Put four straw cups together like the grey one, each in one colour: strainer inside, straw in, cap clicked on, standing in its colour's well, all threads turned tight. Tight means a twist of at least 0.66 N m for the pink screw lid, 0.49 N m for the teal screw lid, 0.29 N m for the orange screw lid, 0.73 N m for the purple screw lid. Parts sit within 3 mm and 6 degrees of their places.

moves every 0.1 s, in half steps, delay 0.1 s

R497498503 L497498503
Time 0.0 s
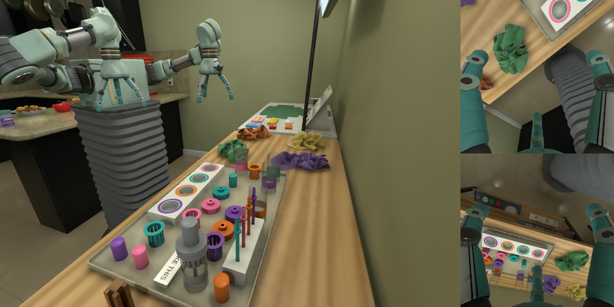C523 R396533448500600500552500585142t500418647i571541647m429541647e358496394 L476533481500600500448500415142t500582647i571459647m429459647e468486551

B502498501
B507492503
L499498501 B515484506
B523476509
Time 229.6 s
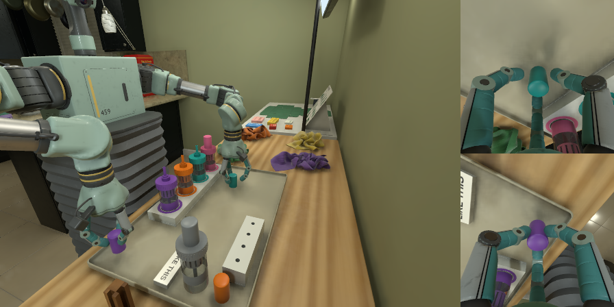C523 R430589344500600500409500542024t500481645i517510646m482511645e383505298 L498597423500600500437500422045t500531646i527485647m474485647e491536493

R519402546e536440518
R532408572500498500500e570444530
R540412592e591440541
R547414605500496500500
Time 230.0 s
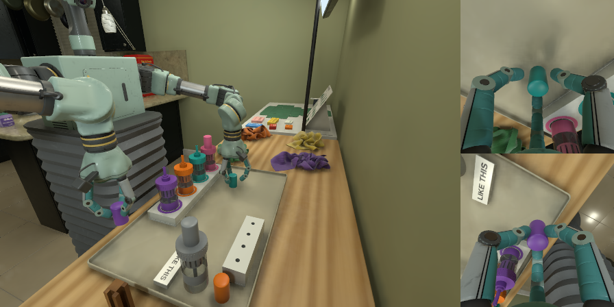C523 R433574351500600500409500542024t500481645i517510646m482511645e386496301 L498597423500600500437500422045t500531646i527485647m474485647e491536493

R549418610
R549420613501496501500
R551422612
R547424607501496501500
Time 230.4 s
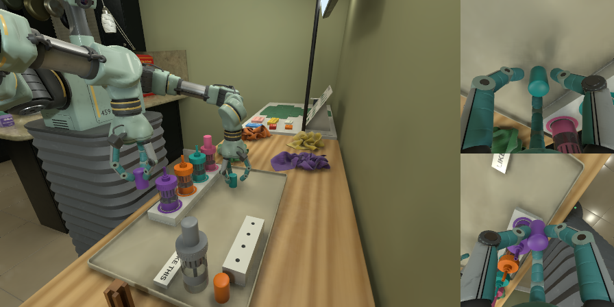C523 R442559371500600500408500540024t500481645i517510646m482511645e408484313 L498597423500600500437500422045t500531646i527485647m474485647e491536493

R543430597
R533444579
R524460557501498499500
R512476533
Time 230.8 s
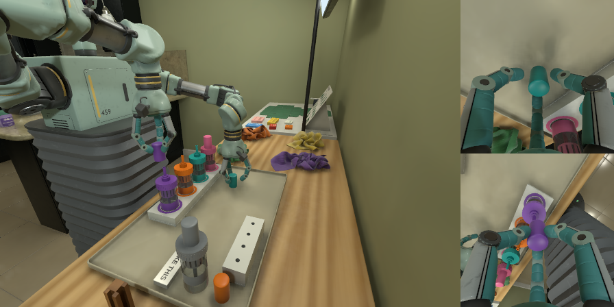C523 R449550384499600500408499539024t500481645i517510646m482511645e417478322 L498597423500600500437500422045t500531646i527485647m474485647e491536493

Ri472486482m525484484 L497498500
hold
hold
hold
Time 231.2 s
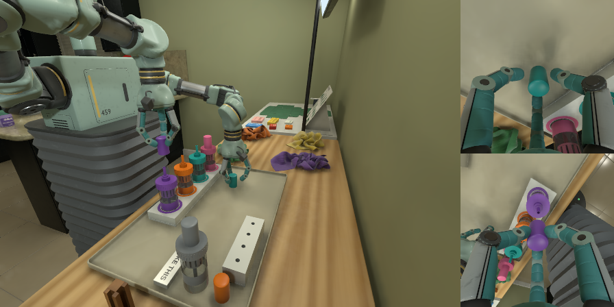C523 R450548387500600500408500539024t500481645i517510646m482511645e420477325 L498597423500600500437500422045t500531646i527485647m474485647e491536493

hold
hold
hold
R496500498
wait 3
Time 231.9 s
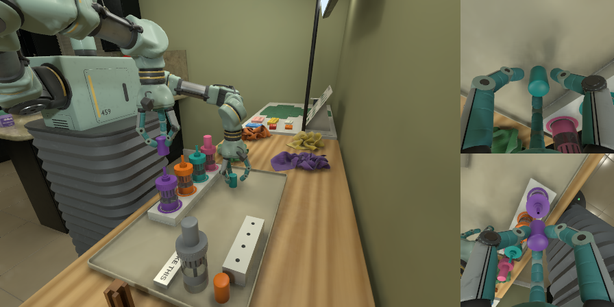C523 R450548387500600500408500539024t500481645i517510646m482511645e419477325 L498597423500600500437500422045t500531646i527485647m474485647e491536493

hold
R499508496
R497518491
R499534484e502518493
R501544480
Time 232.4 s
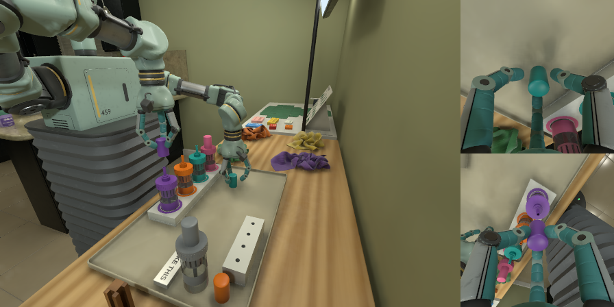C523 R450549386500600500408500539024t500481645i517510646m482511645e419478324 L498597423500600500437500422045t500531646i527485647m474485647e491536493

R499552484
R499554490
R497550497
R497542500499498499500
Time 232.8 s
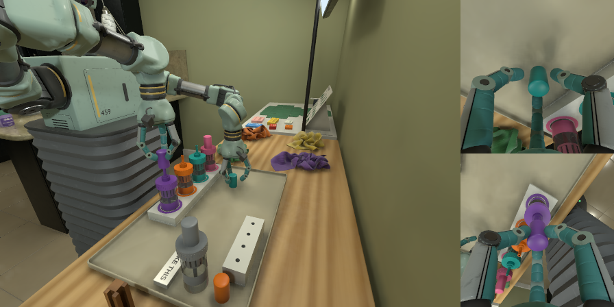C523 R450559383500600500408500539024t500481645i517510646m482511645e420484322 L498597423500600500437500422045t500531646i527485647m474485647e491536493

R497530503499484499500
R497518503500470500500
R499510501500458500500
R499506501500452500500
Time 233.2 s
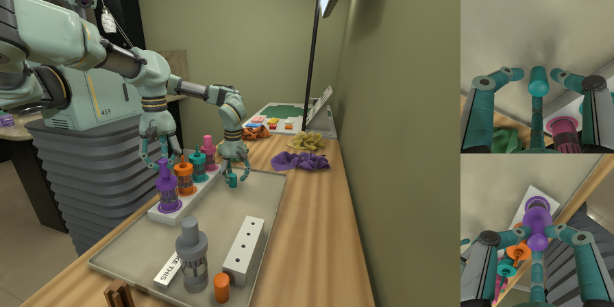C523 R450564383500600500405500532024t500481645i517510646m482511645e421486322 L498597423500600500437500422045t500531646i527485647m474485647e491536493

R499504501500450500500
R499504501500450500500
R499504501500452500500
R499504501500454500500
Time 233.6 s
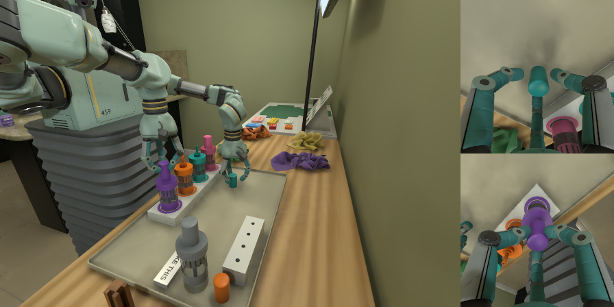C523 R450565383500600500400500505024t500481645i517510646m482511645e422486322 L498597423500600500437500422045t500531646i527485647m474485647e491536493

R499502501500468500500
R499500501500482500500
hold
hold
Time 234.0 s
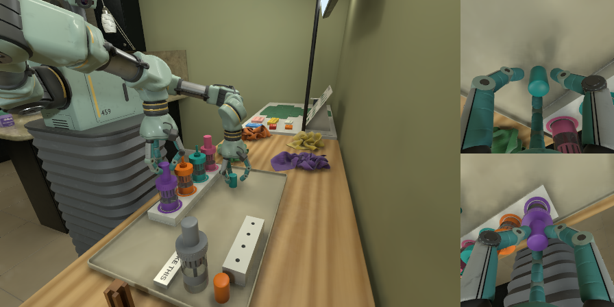C523 R450566383500600500401500485024t500481645i517510646m482511645e422485323 L498597423500600500437500422045t500531646i527485647m474485647e491536493

hold
R497504500
R497512500
R497518500
R499520501
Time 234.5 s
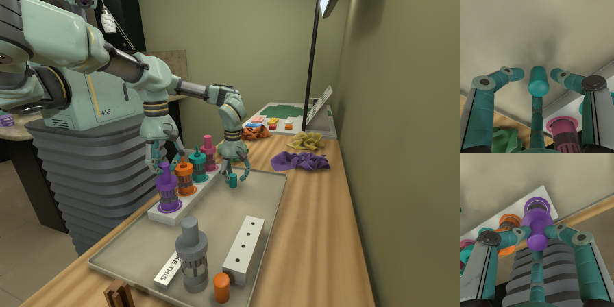C523 R450567383500600500401500484024t500481645i517510646m482511645e422486323 L498597423500600500437500422045t500531646i527485647m474485647e491536493

R497526500500500500500
R497530500
Ri474484483m526485484
hold
